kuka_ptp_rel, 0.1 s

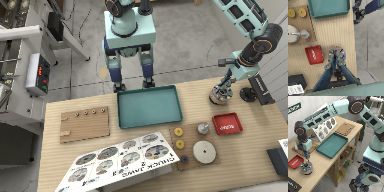R joints -43 42 2 74 -2 63 130, 460 413 168, 1 0 -100, -100 -10 -1, 4. Torso joints 414. Base. Camera 740 10 809, -41 5 -91, 16 99 -2

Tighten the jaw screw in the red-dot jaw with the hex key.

PTP_REL {A1 -1.34, A2 -0.20, A3 -2.13, A4 0.21, A5 1.43, A6 0.04, A7 8.17}
GRIP(0.0)
